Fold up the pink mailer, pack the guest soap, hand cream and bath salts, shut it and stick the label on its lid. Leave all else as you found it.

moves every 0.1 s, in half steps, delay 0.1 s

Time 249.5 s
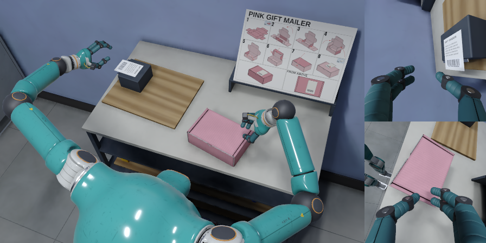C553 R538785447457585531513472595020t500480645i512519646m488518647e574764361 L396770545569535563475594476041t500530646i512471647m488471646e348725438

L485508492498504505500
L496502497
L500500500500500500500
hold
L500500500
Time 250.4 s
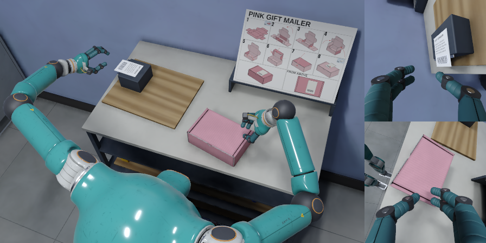C553 R538785447457585531513472595020t500480645i512519646m488518647e574764361 L393780545569537562472593475041t500530646i512471647m488471646e349730440

L500516500500500500500
hold
hold
L505520502507502492500t500495500i500505500m500505500
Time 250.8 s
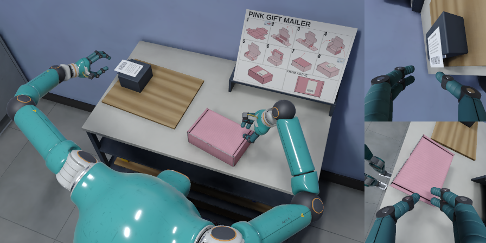C553 R538785447457585531513472595020t500480645i512519646m488518647e574764361 L393782544569537562472593475041t500530646i512471647m488471646e349731440

L507538505515502484500
L507548505515500481500t500495500i500505500m500505500
L507544505517498481500t500495500i500505500m500505500
L509544505517498481500t500495500i500505500m500505500
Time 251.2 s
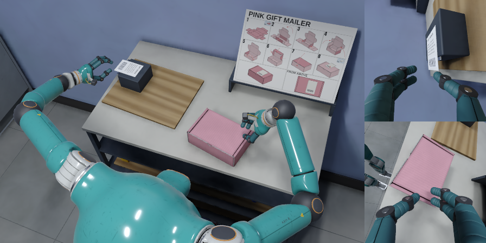C553 R538785447457585531513472595020t500480645i512519646m488518647e574764361 L395791546573521565484598486030t500524646i512476647m488477646e351744442

L510542506515500481500t500495500i500505500m500505500
L521530516510500489500t500495500i500505500m500505500
L533516526505500496500t500495500i500505500m500505500
L538506533t500495500i500505500m500505500
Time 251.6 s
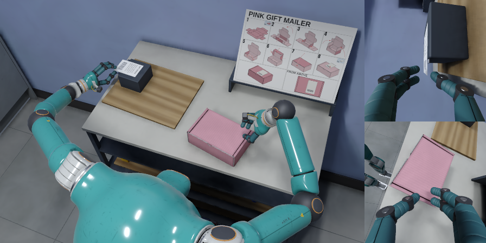C553 R538785447457585531513472595020t500480645i512519646m488518647e574764361 L400797549575509566493600494018t500518645i512482647m488483646e358757445

L534508530t500495500i500505500m500505500
L520506519t500495500i500505500m500505500
Lt500495500i500505500m500505500
Lt500495500i500506500m500505500
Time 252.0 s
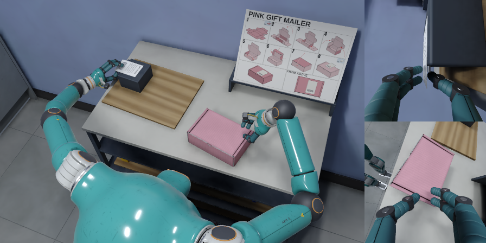C553 R538785447457585531513472595020t500480645i512519646m488518647e574764361 L404798554575509566493600494006t500511645i512488647m488488647e364760448

Lt500495500i500506500m500505500
Lt500495500i500506500m500505500
Lt500499500i500501500m500501500
Lt500496498i500504498m500503498
Lt500492496i500507496m500506497
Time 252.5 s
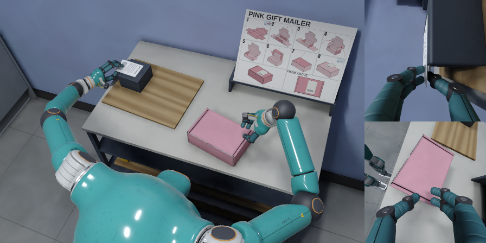C553 R538785447457585531513472595020t500480645i512519646m488518647e574764361 L404798553575509566493600494000t500508646i512492647m488492647e364760448

Lt500490494i500509495m500508496
Li500508496
Lt500490495i500509496
hold
L500498500
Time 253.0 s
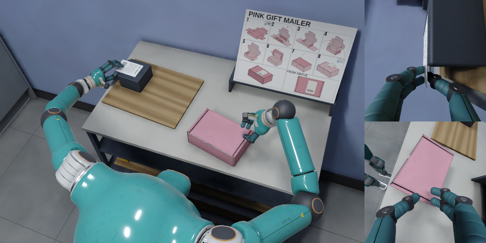C553 R538785447457585531513472595020t500480645i512519646m488518647e574764361 L405798554575509566493600494000t500506645i512493646m488493646e364760448

L496490502
L492478502
L491468504i500508497m500508497
L491462504
